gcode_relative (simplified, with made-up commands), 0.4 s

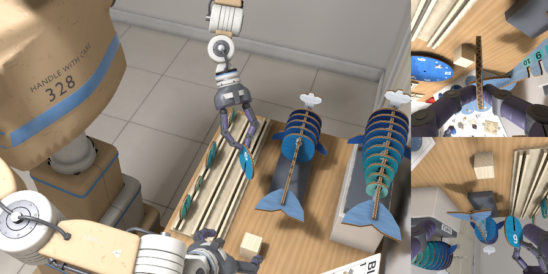R 543 -160 209, 11 74 -67, -99 15 0, 89, tips 0 -53 146, 0 53 146. L 455 123 189, 48 -50 -72, 72 69 0, 0, tips 0 9 145, 0 -8 146. Base. Camera 678 -601 1007, -28 63 -73, 91 41 0

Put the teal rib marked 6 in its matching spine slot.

T1 G91 G1 X0.0 Y0.0 Z0.0 A0.0 B0.0 C0.0 S89.3
T2 G91 G1 X18.4 Y34.4 Z28.4 A0.1 B0.3 C15.3 S0.0
